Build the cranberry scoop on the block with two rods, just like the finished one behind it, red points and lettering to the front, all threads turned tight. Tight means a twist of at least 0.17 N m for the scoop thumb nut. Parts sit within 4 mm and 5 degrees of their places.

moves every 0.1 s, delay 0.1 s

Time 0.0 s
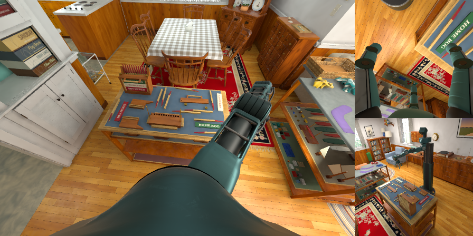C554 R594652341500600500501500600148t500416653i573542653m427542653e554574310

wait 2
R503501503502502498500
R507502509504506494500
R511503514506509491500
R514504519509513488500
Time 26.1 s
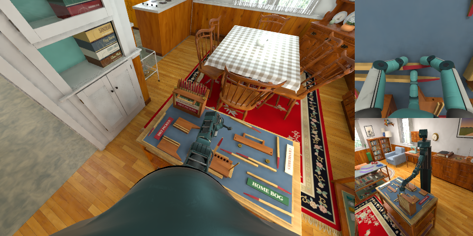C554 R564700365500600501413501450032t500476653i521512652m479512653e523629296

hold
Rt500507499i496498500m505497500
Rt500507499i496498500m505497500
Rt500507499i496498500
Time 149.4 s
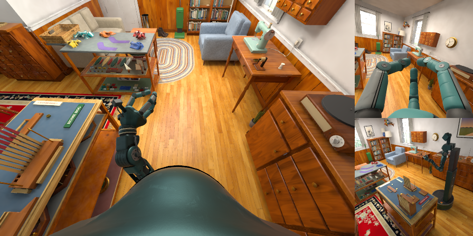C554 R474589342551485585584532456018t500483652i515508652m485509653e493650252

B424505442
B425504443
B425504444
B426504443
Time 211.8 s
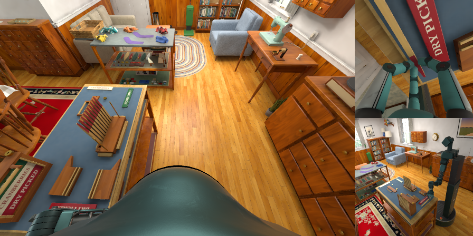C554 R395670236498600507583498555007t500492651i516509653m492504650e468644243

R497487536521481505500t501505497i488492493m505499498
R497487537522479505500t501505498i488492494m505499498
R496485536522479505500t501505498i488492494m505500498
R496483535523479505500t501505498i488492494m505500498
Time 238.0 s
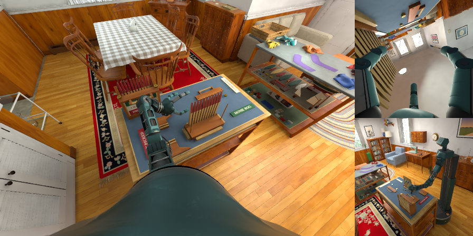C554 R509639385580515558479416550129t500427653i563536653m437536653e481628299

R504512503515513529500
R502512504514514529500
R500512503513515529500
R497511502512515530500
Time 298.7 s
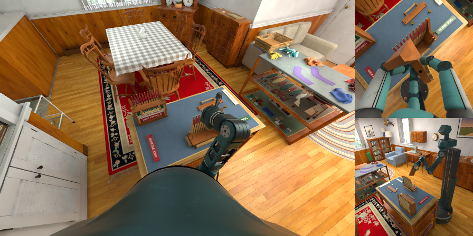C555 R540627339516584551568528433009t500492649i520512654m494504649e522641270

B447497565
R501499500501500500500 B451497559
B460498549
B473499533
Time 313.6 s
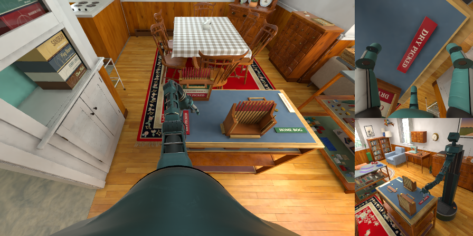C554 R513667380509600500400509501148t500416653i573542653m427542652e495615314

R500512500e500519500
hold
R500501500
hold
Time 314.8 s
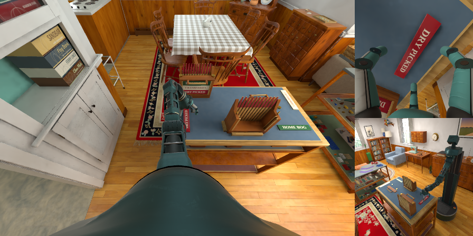C554 R513667380509600500400509501121t500430653i560534653m442534653e495614315

R500503500t500505500i491495500m510494500
R500504500t500507500i491495500m510494500
R500504500t500508500i490495500m510494500
R500504500t500508500i490494500m510494500
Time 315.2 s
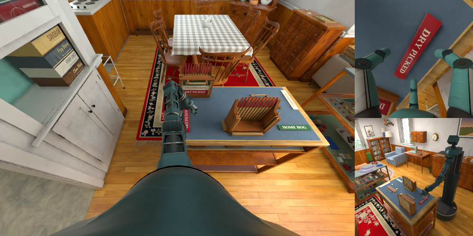C554 R513668380509600500400509501098t500438653i549528653m454527653e495614315

R500503500t500508499i490494499m510494496
R500503500t500508500i490494496m504497500
R500504500t500509500i496497500m504498497
R500504500t500509500i496498497m502499498
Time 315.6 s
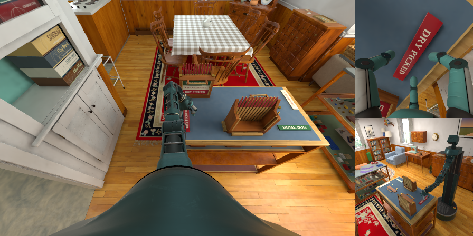C554 R513670380509600500400509501076t500448653i537522651m462522651e495614314

R500503500t500506497i498499499m502499499
R500503500t500505499i490494495m509495497
Rt500502500i500500499m500500499
R500502500t500505500i499500500m501499500
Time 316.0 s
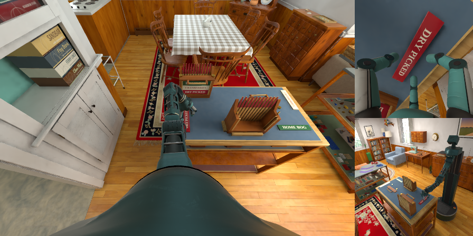C554 R513671380509600500400509501062t500456652i531518648m468518648e495614315

R500502500t500512497i493496498m507496498
R500502500t500502497i503501500m498501500
R500502500t500501500i499499499m502499499
R500502500t500495499i506504501m494504501
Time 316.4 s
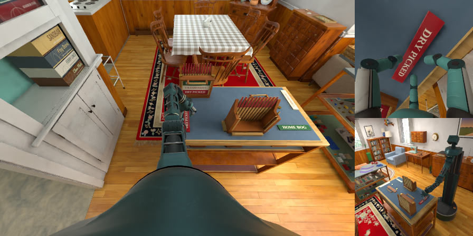C554 R513672380509600500400509501059t500461649i532518648m468518648e495614315

R500502500
R500502500
hold
R500501500
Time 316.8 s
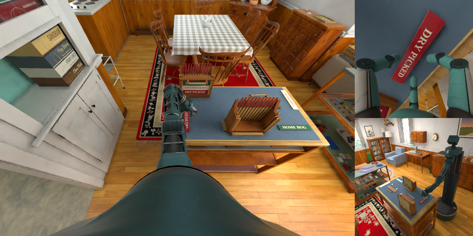C554 R513673380509600500400509501066t500459648i535520648m465520648e495613315

hold
R500501499
R500501500
R500502500
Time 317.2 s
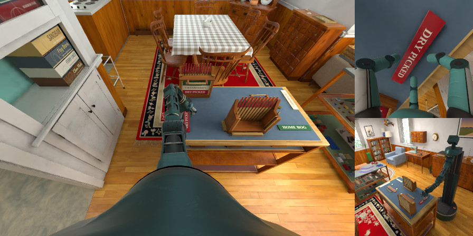C554 R513673380509600500400509501066t500459648i535520648m464521648e495614315

hold
hold
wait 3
R500508499
R500514499
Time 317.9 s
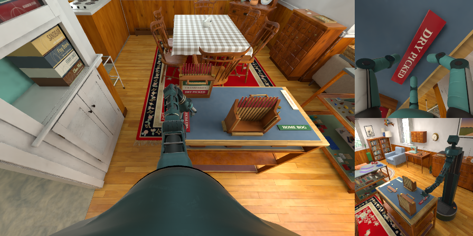C554 R513674380509600500400509501066t500459648i535520648m464521648e495613315

R500517499
R500516500
R500516500501500500500
R500517500
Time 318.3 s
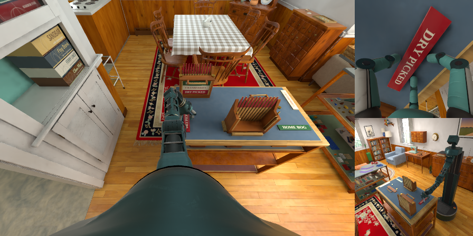C554 R513680380509600500400509501066t500459648i536521648m465520648e495612316

R500517499t500504495i495497494m504497493
Rt500509489i490494490m509495489
R500515500t500512489i487493491m512493490
Rt500507497i486492496m512493495
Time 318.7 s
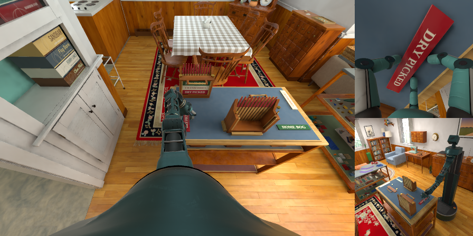C554 R513682380507600500400507501056t500464641i532519639m470518639e495612317

Rt500499505i488493499m511494499
Rt500497506
hold
Rm507496498
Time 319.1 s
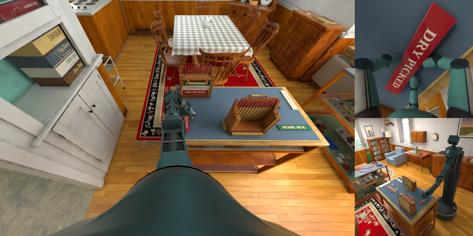C554 R513682381509600501400509501046t500460644i524514638m476514638e495611317

Ri494496498m507496498
hold
Ri494496499m507496498
hold
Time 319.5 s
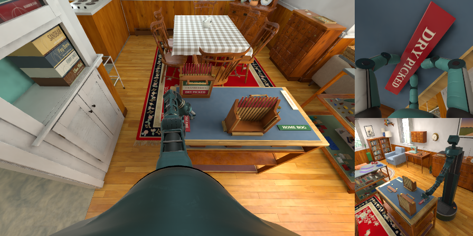C554 R513682381510599501401510501044t500459644i521512638m479512638e495611317

Rt500502502i496498499m504498498
Rt500510496i495497496m505497496
Rt500513491i493496494m508495494
Rt500515491i491495494m510494494
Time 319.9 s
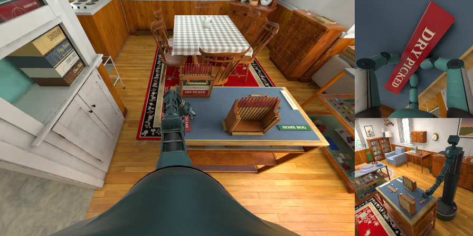C554 R513683381510599501401510501042t500459643i521512638m479512638e495611317

hold
Rm509495495
hold
hold
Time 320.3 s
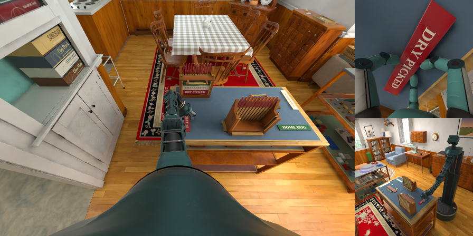C554 R513683380509600501400509501041t500459640i520512636m480511637e495611316

R502497499
R503487500
R506476501501501502500t500512496i494496497m507496497
R510465503504503505500
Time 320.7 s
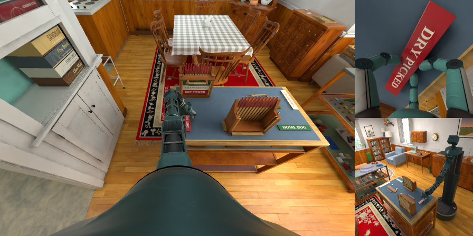C554 R514678380508600501400508502037t500460641i517510635m483510635e496614314

R520458504509506509500
R531455506514508513500
R538453505517509516500
R539453503518509516500
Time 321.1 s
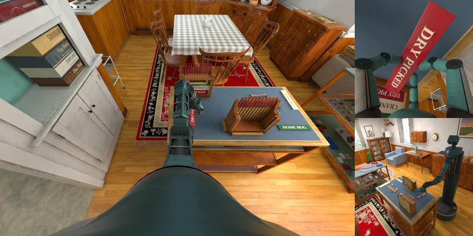C554 R526658383491598520401489512036t500460641i517510635m483510635e507619311

R538454500519509516500
R537453497520509515500
R537453494520509515500
R537455492521509515500
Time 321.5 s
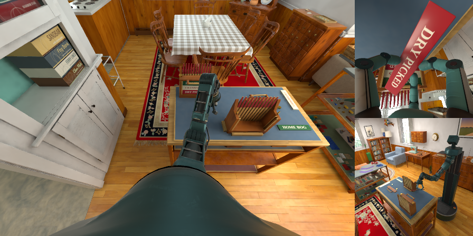C554 R541638383475583550409462518036t500460641i517510635m483510635e522620306

R538457489521509515500
R539459486520510515500
R541463483519512516500
R543468479517514518500
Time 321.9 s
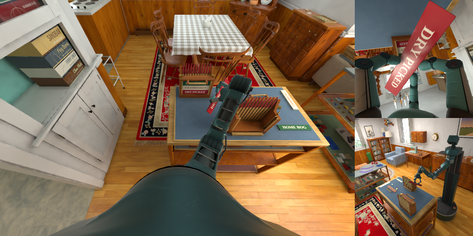C554 R558619378469557576424437516036t500460641i517510635m483510635e536621298

R546475476514515519500
R549484474511516520500
R551495475507517520500
R552504476503517520500
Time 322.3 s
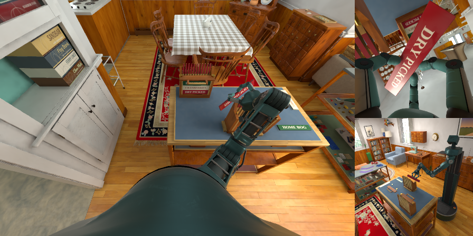C554 R580611367476535591450416519036t500460641i517510635m483510635e548621287

R552513477500517519500
R550520478498517519500
R546524479497517517500
R542526481496516515500
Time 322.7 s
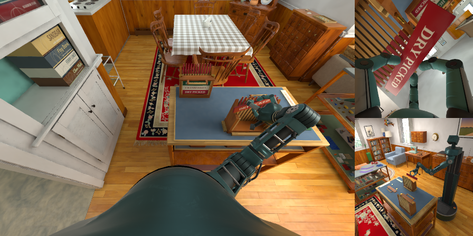C554 R602619358491532594482406530036t500460641i517510635m483510635e556619279

R532526488497513512500
R522522495498510508500
R512517500499506504500
R505511502499503502500
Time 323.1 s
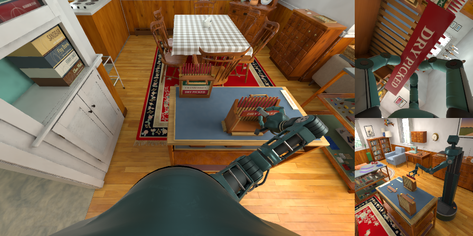C554 R613629355500534594499406534036t500460641i517510635m483510635e559618277

R501506501
hold
hold
hold
R499503501501500500500
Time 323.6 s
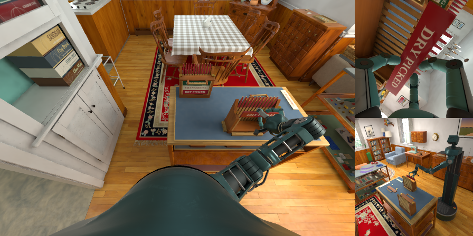C554 R613630355501534594501406534036t500460641i517510635m483510635e559618277

R498506501502501500500
hold
R499501500
hold
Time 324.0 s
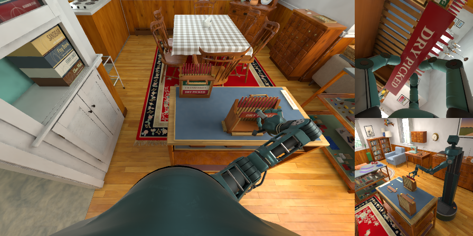C554 R613632355502533595501405533036t500460641i517510635m483510635e558619276

hold
R500502501
R500504501501500500500
R500505501
R500504500
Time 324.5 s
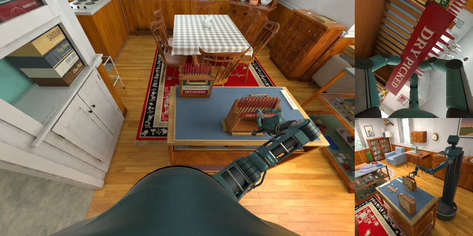C554 R613633356502532595501405532036t500460641i517510635m483510635e557620276

hold
R500501500
hold
hold
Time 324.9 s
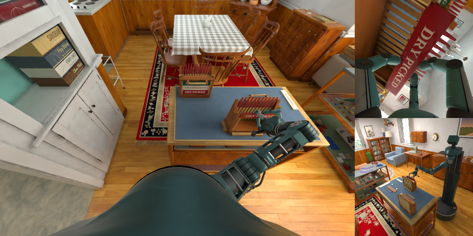C554 R613634356502532595501405532036t500460641i517510635m483510635e557620276

R500508500499500500500
R499516500
R499524500
R500530500
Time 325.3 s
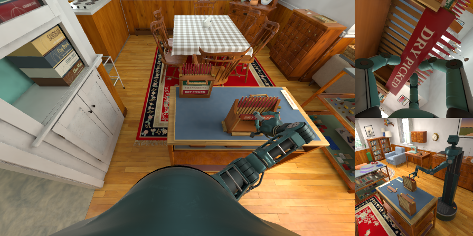C554 R613640356502533595501405533036t500460641i517510635m483510635e556621276

R500533500
R500533500
R500533499
R500530499
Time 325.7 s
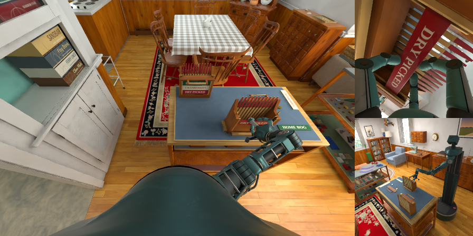C554 R613655356501532595501405532036t500460641i517510635m483510635e554624275

R500524500
R500517500499500499500
R500508500
R499502500
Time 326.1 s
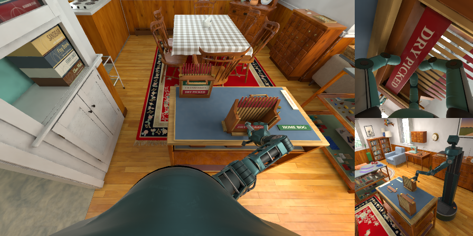C554 R613662355502533594500406533036t500460641i517510635m483510635e554624275

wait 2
R500500500t500513494m505497497
R500500499t500511498i500500502m500500502
R500500498t500504505i509505508m491505508
R500500497t500500506i514508509m486508508
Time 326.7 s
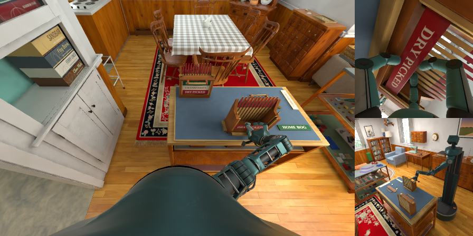C554 R613662355502533594500406533037t500461642i518510636m483510637e554624274

R500500496t500498504i516509509m483510509
R500500494t500494503i513507506m487508506
R500499491t500496500i506504503m493504503
R500497487t500498500m498501501
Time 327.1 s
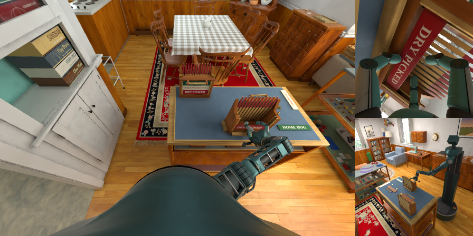C554 R613662353502533594500406533065t500458648i534520647m465520647e553625273

R500496486
R499496487t500503499
R499498492
Rt500502500
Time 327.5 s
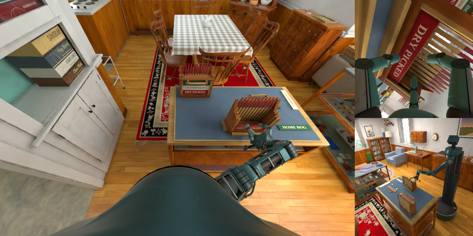C554 R613661347502533594500406533066t500459647i535520647m464521647e552628270

R500500500
hold
hold
hold
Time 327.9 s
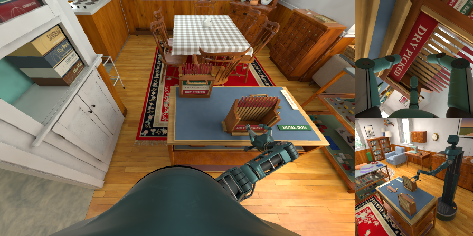C554 R613661347502533594500406533065t500460647i535520647m464521647e552628270

R500498500
R500492500e501492500
R500485500e501483500
R500478500e500478500
R500474500e500478500
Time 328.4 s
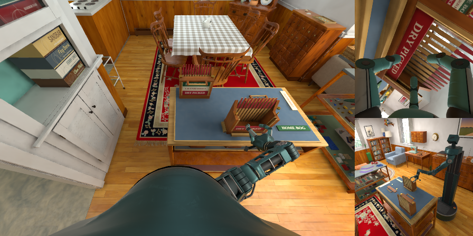C554 R613661347502533594500406533065t500460647i535520647m464521647e552626270

R500474500e500479500
R499477500e500479500
R500479500e500478500
R500479500e500478500
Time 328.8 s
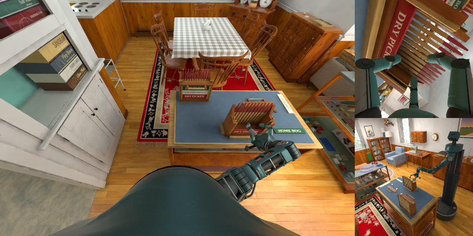C554 R613659347502533594500406533065t500460647i535520647m464521647e552626270

R500478500e500479500
R500481500e500479500
R500487500e500480500
hold
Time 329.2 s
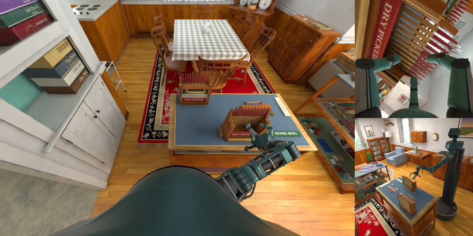C554 R613660347502533594500406533065t500460647i535520647m464521647e552627270

hold
hold
hold
hold
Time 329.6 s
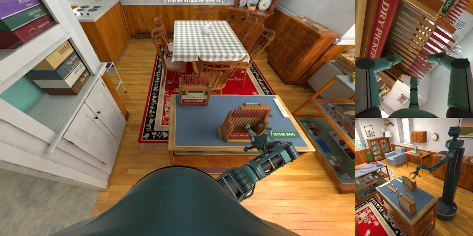C554 R613661347502533594500406533065t500460647i535520647m464521647e552628270

B500500499
B500500496
B500500489
B500500481
B500500473
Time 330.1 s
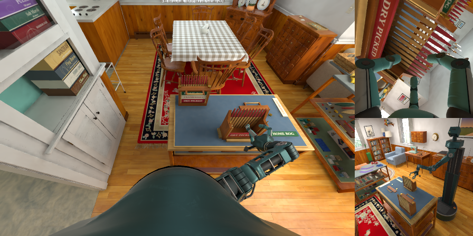C554 R613661347502533594500406533065t500460647i535520647m464521647e553628269

B500500466
B500500459
R501500499 B500500453
B500500447
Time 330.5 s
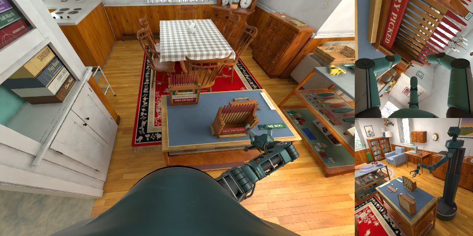C554 R613661347502533594500406533065t500460647i535520647m464521647e553628269

B500500441
B500500436
R500499499 B500500431
B500500427
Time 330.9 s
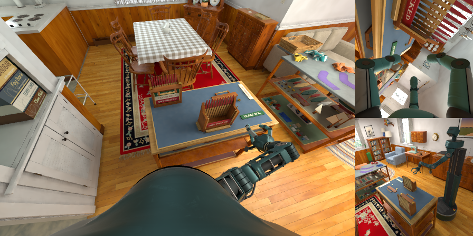C554 R613661347502533594500406533065t500460647i535520647m464521647e554628268

B500500424
B500500421
R500500500 B500500419
B500500417
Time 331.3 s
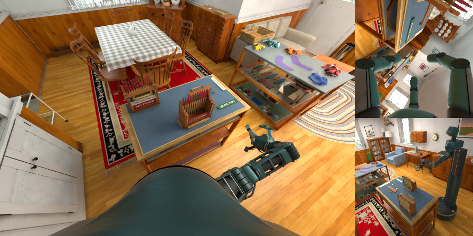C554 R613661347502533594500406533065t500460647i535520647m464521647e554628268

B500500416
B500500415
B500500416
B500500417
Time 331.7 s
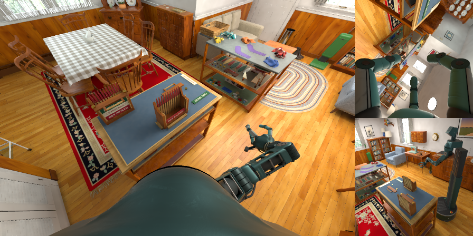C554 R613661347502533594500406533065t500460647i535520647m464521647e554627268

B500500420
B500500422
B500500425
B500500428
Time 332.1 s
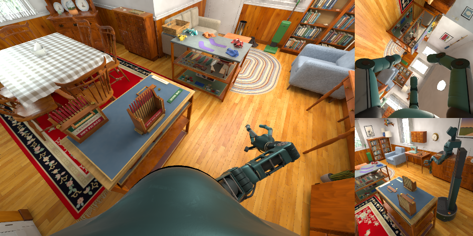C554 R613661347502533594500406533065t500460647i535520647m464521647e554627268

B500500433
B500500438
B500500444
B500500450
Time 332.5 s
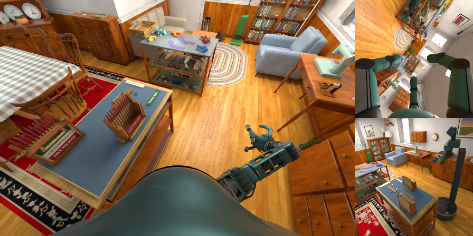C554 R613661347502533594500406533065t500460647i535520647m464521647e553627269

B500500456
R499500501 B500500462
B500500469
B500500477
